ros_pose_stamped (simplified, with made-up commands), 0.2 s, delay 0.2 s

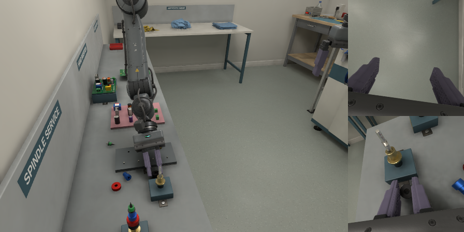R 399 -558 925, 77 -9 -63, -22 -97 -13, 23. L 494 -31 1205, 0 -2 -100, -57 -82 2, 94. Base. Camera 872 -699 1436, -78 33 -53, 39 92 1
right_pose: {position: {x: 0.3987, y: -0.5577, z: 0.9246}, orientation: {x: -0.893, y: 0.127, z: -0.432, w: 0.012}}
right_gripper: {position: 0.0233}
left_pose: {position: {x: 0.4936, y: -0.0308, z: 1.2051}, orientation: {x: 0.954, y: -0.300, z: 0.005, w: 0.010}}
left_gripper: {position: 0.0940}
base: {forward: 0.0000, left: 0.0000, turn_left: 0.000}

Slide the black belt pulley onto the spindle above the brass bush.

right_pose: {position: {x: 0.4004, y: -0.5579, z: 0.9568}, orientation: {x: -0.894, y: 0.128, z: -0.428, w: 0.013}}
right_gripper: {position: 0.0014}
